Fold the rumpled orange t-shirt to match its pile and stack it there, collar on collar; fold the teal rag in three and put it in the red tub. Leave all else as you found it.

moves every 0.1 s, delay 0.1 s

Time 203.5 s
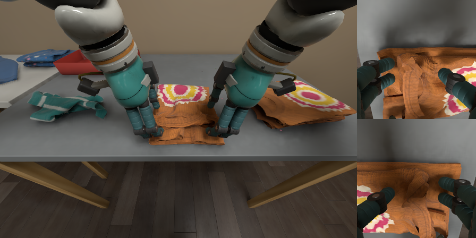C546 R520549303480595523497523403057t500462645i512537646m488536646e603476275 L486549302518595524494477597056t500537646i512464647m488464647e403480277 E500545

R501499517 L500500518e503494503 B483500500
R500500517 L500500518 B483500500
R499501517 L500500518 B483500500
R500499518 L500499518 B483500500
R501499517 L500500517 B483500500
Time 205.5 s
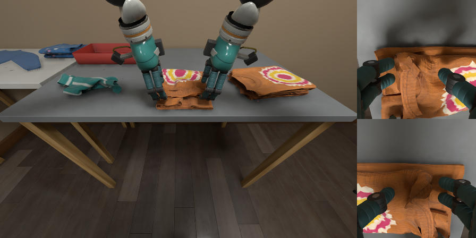C545 R520549335480595524497523403057t500462645i512537646m488536646e592476281 L486549335518595524494477597056t500537646i512464647m488464647e413478282 E500545

R500500507 L500500507 B493500500
R500500506 L500500506 B495500500
R500500505500500499500 L500500505 B496500500
R500500504 L500500504 B496500500
R500500502 L500500502
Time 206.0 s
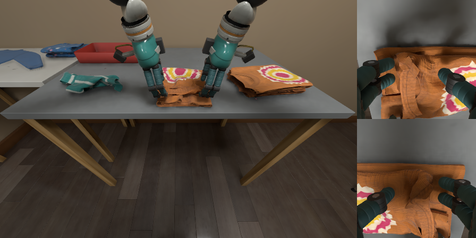C545 R520549338481595524497524403057t500462645i512537646m488536646e591476282 L486549337518595524494476597056t500537646i512464647m488464647e414478283 E500545

R500500501 L500500501 B498500500
hold
hold
hold
R498500501496499500500 L499500500496501500500t500495500i500505500m500505500
R495501501492499500500t500508499i500494499m500494499 L499500499492501500500
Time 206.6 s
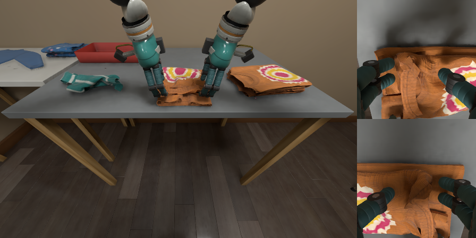C545 R520549338481595524497524403057t500462645i512537646m488536646e590476282 L486549338518595524494476597056t500537646i512464647m488464647e415478283 E500545

R494501501491499500500t500503500i500497500m500497500 L499500499491502500500t500497500i500502500m500503500
R494501500491498500500t500508499i500493499m500493499 L499500499491502500500t500487497i500510498m500510498
R495500501491498500500t500499501i500500501m500500501 L498499500491502500500t500495499i500503499m500504499
R494500501492498500500 L499499499492502499500t500501500i500500501m500500501
R496500500495499500500 L499500499495501499500i500497501m500496501
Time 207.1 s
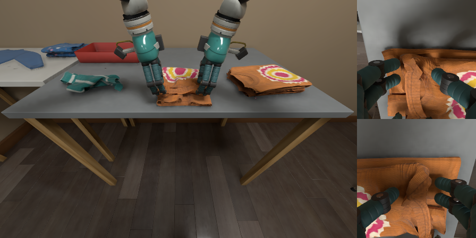C545 R517550339481598506500506400047t500468645i512532646m488532646e581477285 L485549337519598507498494600037t500527644i512472645m488473646e419478284 E500545

L500500499498500500500
L500500500
hold
Rt500505500i500495500m500495500 L500501500t500496500i500504500m500505500
R500501499 L500500499i500505500
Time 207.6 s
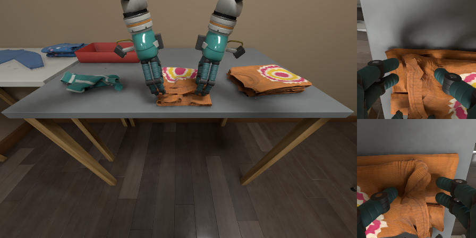C545 R516550338481598503501503400050t500466646i512533647m488533647e580477285 L485549337519598504498497600046t500532645i512469647m488469647e420479284 E500545

R500500498t500505500i500494500m500494500 L500500498t500496500i500505500m500505500
R500500498t500506500i500494500m500494500 L500500497t500496500i500505500m500505500
R500500498t500506500i500494500m500494500 L500500497t500496500i500505500m500505500
R500500497t500506500i500494500m500494500 L500500498t500496500i500505500m500505500
R500500497t500506500i500494500m500494500 L500500498t500496500i500505500m500505500
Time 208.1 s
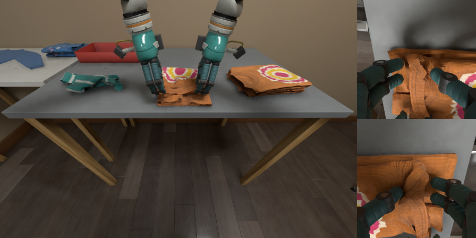C545 R516550337481598503501503400032t500475646i512524647m488524647e581477285 L485549336519598504498497600031t500525645i512477647m488477647e419479284 E500545

R500500498t500506500i500494500m500494500 L500499498t500496500i500505500m500505500
R500500498t500506500i500494500m500494500 L500499498t500496500i500505500m500505500
R500500497t500506500i500494500m500494500 L500500498t500496500i500505500m500505500
Rt500506500i500494500m500494500 L500500497t500496500i500505500m500505500
R501500498t500506500i500494500m500494500 L500500497t500496500i500505500m500505500
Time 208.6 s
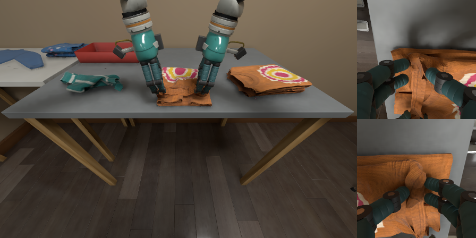C545 R516550336481598503501503400017t500483646i512517647m488517647e582477285 L485549335519598504498497600020t500520645i512483647m488483647e418478284 E500545

R500500498t500506500i500494500m500494500 L500500498t500496500i500505500m500505500
R500500497t500506500i500494500m500494500 L500500498t500496500i500505500m500505500
R500500497t500506500i500494500m500494500 L500499498t500496500i500505500m500505500
R500500498t500506499i500493499m500494499 L500499497t500496500i500505500m500506500
R500500498t500506499i500493499m500494499 Lt500496500i500505500m500506500
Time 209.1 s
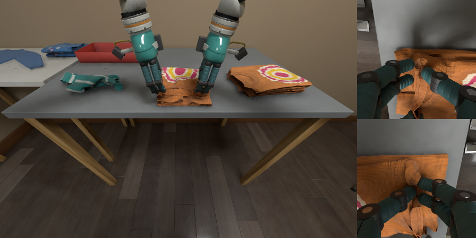C545 R516549335481598503501503400000t500492646i512509648m488508647e583477284 L485549333519598504498497600006t500514645i512491647m488491647e417478284 E500545

Rt500506499i500493499m500494499 Lt500496501i500505500m500506500
Ri500494499m500494499 L500500500t500496501i500505500m500506500
Rt500508496i500494497m500492497 Lt500495500i500505500m500505500
Rt500521488i500484492m500482491 Lt500494500i500504500
Rt500532479i500476486m500473485 Lt500493499
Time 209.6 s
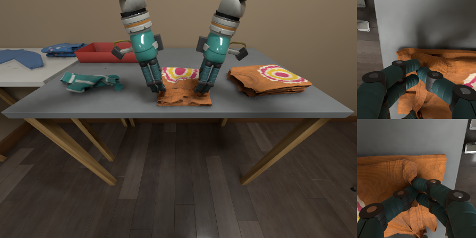C545 R516549334481598503501503400000t500494647i512503647m488506648e583477284 L485549333519598504498497600000t500510646i512497647m488497648e417478284 E500545

Rt500533477i500477486m500471483 Lt500492499
Rt500531478 Lt500490496i500507497m500509496
Lt500478488i500516492m500519490
Lt500468478i500525485m500528483
Lt500466476i500525484m500530482
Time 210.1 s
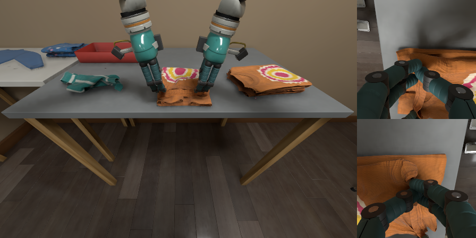C545 R516549334481598503501503400000t500498644i512499645m488506648e583477284 L485549333519598504498497600000t500506647i512500647m488496648e417478284 E500545

Lt500471478m500522485
Lt500476482i500520487m500519488
Lt500482486i500515490m500514491
hold
hold
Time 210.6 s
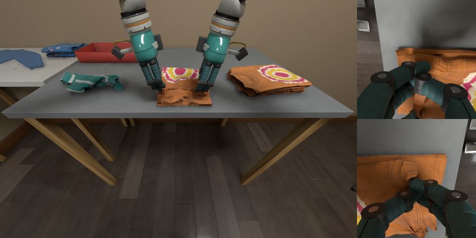C545 R516549334481598503501503400000t500498644i512499645m488506648e583477284 L485549333519598504498497600000t500492639i512509642m488509642e417478284 E500545

Lt500514507i500487505m500487505
hold
hold
Lt500485489i500517490m500516490
Lt500483487i500519488m500519488
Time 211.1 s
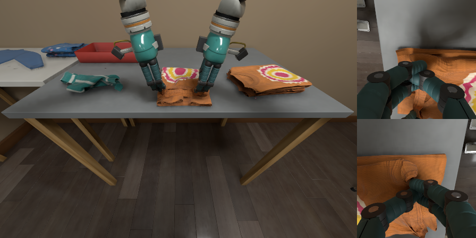C545 R516549334481598503501503400000t500498644i512499645m488506648e583477284 L485549333519598504498497600000t500493640i512505643m488505643e417478284 E500545

Lt500484488
Lt500485489i500515490m500515490
Lm500514491
Lt500515506i500489505m500488505
Lt500515506i500487505m500487505
Lm500488505
Lt500484489i500516490m500516491
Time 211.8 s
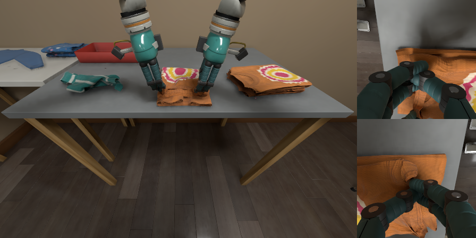C545 R516549334481598503501503400000t500498644i512499645m488506648e583477284 L485549333519598504498497600000t500493639i512506643m488506643e417478284 E500545

Lt500482487i500518489m500518489
Lt500483488
Lt500485489
Li500514491m500514491
Lt500514507i500487505m500486505
hold
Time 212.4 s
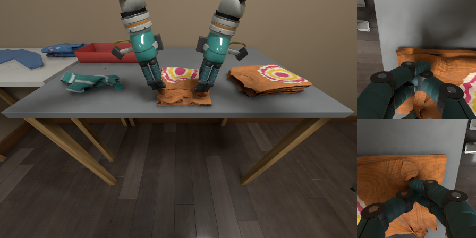C545 R516549334481598503501503400000t500498644i512499645m488506648e583477284 L485549333519598504498497600000t500491639i512509642m488509642e417478284 E500545

Li500488505
Lt500487491i500514492m500514492
Lt500483487i500519488m500519489
Lt500484488i500518489
Lm500515491
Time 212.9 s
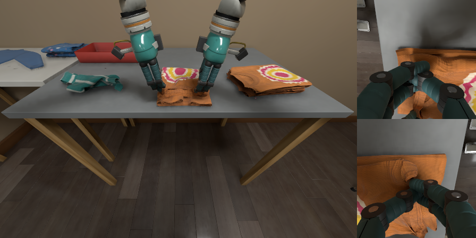C545 R516549334481598503501503400000t500498644i512499645m488506648e583477284 L485549333519598504498497600000t500491639i512509642m488509641e417478284 E500545

Li500514491m500514491
Lt500514506i500487505m500487505
hold
Li500488505m500488505
Lt500487491i500513493m500513493
Lt500481487i500518489m500518489
hold
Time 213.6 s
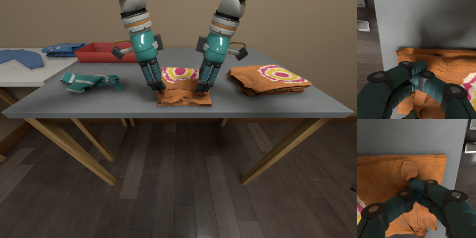C545 R516549334481598503501503400000t500498644i512499645m488506648e583477284 L485549333519598504498497600000t500493639i512507643m488507642e417478284 E500545

Lt500484489
Lm500514491
R500500499501500500500 L500501499t500515506i500487505m500487505
R500500497503501500500 L500503498501500500500t500515506
R500500495505501500500 L500505496503499500500t500495497i500504498m500504498
R500500493506501500500 L501505494504499500500t500486491i500515492m500515492
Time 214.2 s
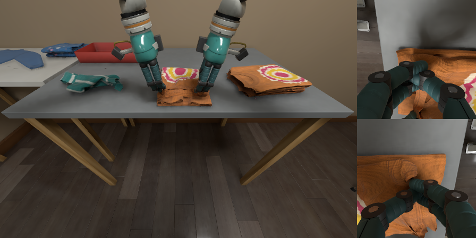C545 R516549333481598506500506400000t500498644i512499645m488506648e585477284 L485550332519598505498495600000t500493639i512506643m488506643e416479283 E500545

R500501491507501500500 L501504493504499500500t500483487i500518489m500517489
R500501491508502500500e512495496 L501503492504499500500t500484488
R501501491508502500500 L501502491505499500500m500514490
R501501490508501500500 L500501490505499501500i500514490
R501502490506501500500 L500501490504499500500
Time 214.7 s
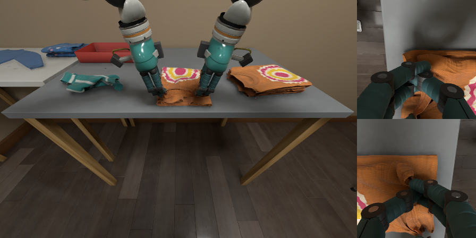C545 R516550329481596521497521402000t500498644i512499645m488506648e592475281 L486551328519597514496487599000t500491639i512509642m488510641e412479282 E500545

R501501493505501500500 L501501492503499500500
R500500496503501500500 L500500495
L500500498
hold
hold
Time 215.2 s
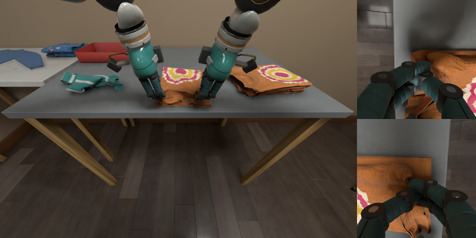C545 R517550326481594527496527404000t500498644i512499645m488506648e594476280 L486551325518597517495483598000t500491639i512509642m488510641e410479281 E500545

hold
Lt500515506i500487505m500486505
hold
Lm500488505
Lt500512506i500490504
hold
Li500490504m500490504
Lt500513505
Li500490504
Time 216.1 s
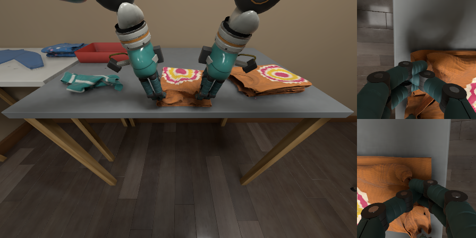C545 R517550326481595527496527404000t500498644i512499645m488506648e593476280 L486552325518597517495483598000t500493639i512505643m488506643e410479281 E500545

Li500489504m500489504
Li500489505m500489505
Lm500488505
Lt500513505
Li500488505
hold
Lt500513506m500487506
Lt500514505i500487506
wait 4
Lt500514505
hold
hold
hold
Lt500513505
hold
Lt500514504
Li500486506
Lt500513504
Lt500512504i500486507m500486507
Li500486507m500486507
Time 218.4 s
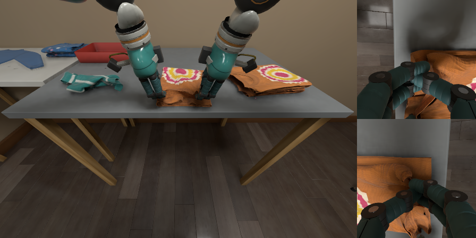C545 R517550326481595527496527404000t500498644i512499645m488506648e593476280 L486552325518597517495483598000t500498637i512509641m488509641e410479281 E500545

hold
L500499500t500510503
L501495499499501500500t500513503i500482507m500482507
L501490498498501500500t500519504i500477508m500476508
L501489500497501500500t500522505i500477507m500476507
L501490501496501500500t500522505i500476507m500476507
L502491505495501500500i500475508m500474508
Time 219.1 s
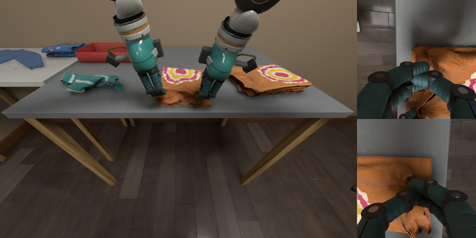C545 R517550326481595527496527404000t500498644i512499645m488506648e593476280 L486548325519597514496487599000t500501635i512508640m488507640e411477282 E500545

L503492507494501499500i500474509
L502495505t500521507i500474509
Li500473510
R500500499 L500500500m500473511
hold
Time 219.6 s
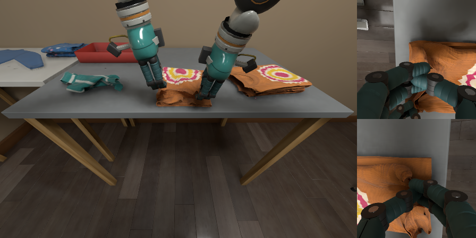C545 R517550326481595527496527404000t500498644i512499645m488506648e594476280 L487545327519598507497493600000t500501633i512508638m488508638e413476283 E500545

hold
L501500503499501500500t500524508i500472510m500468511
L501500505497501500500t500532508i500466510m500462511
L501500507496501500500
L501501508495501501500m500463510
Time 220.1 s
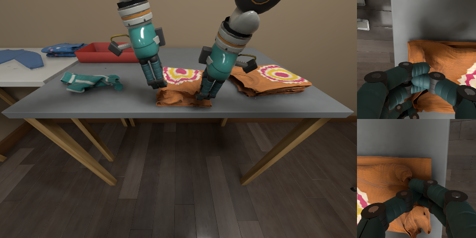C545 R517550326482595527496527404000t500498644i512499645m488506648e594476280 L487545328519598505498495600000t500503633i512507638m488506638e415476283 E500545

L501503506t500510502i500482502
L500505504498500500500t500501501i500491500m500496499
L500508502t500498501i500496500
L500509501t500499501m500501499
L500509500t500499502
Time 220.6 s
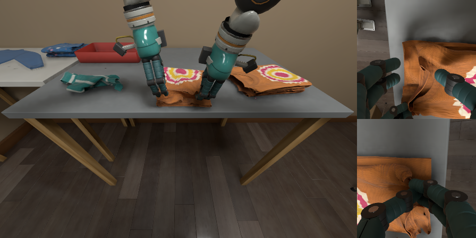C545 R517550326482595527496527404000t500498644i512499645m488506648e594476280 L488547331519598500499501600044t500532642i512471648m488471648e419478284 E500545

L500509500t500499502i500501500
L500507500t500498501i500501499
L500505500t500498501m500501500
Li500501499
hold
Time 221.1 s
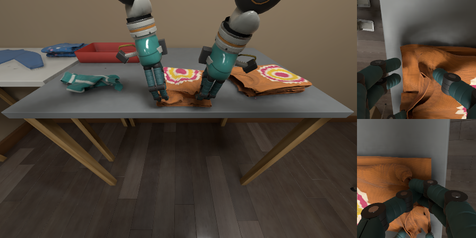C545 R517550326481595527496527404000t500498644i512499645m488506648e594476280 L488551331519598500499500600041t500530645i512472647m488472647e420480284 E500545

L500500500
Lt500499501i500501500
hold
Lt500499500m500501499
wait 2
Lt500495500i500505500m500505500
hold
Lt500495500i500505500
Lt500495500i500505500m500505500
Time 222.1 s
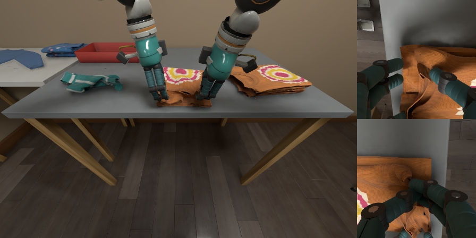C545 R517550326481595527496527404000t500498644i512499645m488506648e594476280 L488552331519598500499500600030t500524645i512477647m488477647e420480284 E500545

Lt500495500i500505500m500505500
Lt500495500i500505500m500505500
Lt500495500i500505500m500505500
Lt500495500i500505500m500505500
Lt500495500i500505500m500505500
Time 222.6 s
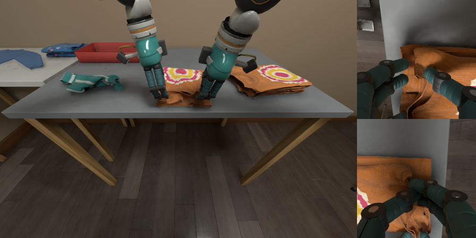C545 R517550326481595527496527404000t500498644i512499645m488506648e594476280 L488551331519598500499500600018t500518645i512483647m488483647e420480284 E500545

Lt500495500i500506500m500505500
Lt500495500i500506500m500505500
Lt500495500i500506500m500505500
Lt500495500i500506500m500505500
Lt500495500i500506500m500505500
